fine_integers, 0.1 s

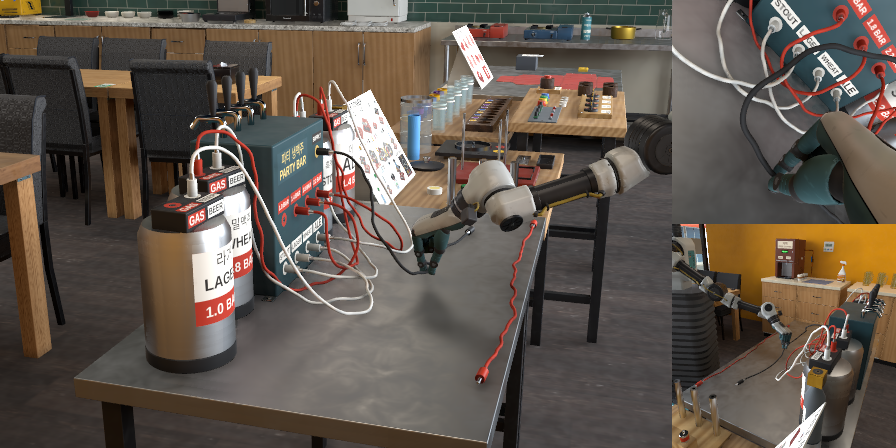R 680 -310 39, 1 -17 -99, 88 -47 9, 0, tips 15 40 126, 16 56 127, 6 45 63, -10 43 56, -22 42 51. Base. Camera 1074 1253 630, -13 -95 -30, -99 13 0
67997,-31006,3924,25648,15352,-1204,0,1527,3955,12621,1599,5559,12667,633,4491,6290,-1031,4322,5597,-2198,4154,5105,0,0,0

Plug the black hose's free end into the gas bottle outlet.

67991,-30962,2690,25647,15357,-1214,0,1687,6214,11837,1978,3484,11887,634,4498,6290,-1080,4375,5524,-2148,4131,5147,-4,3,0
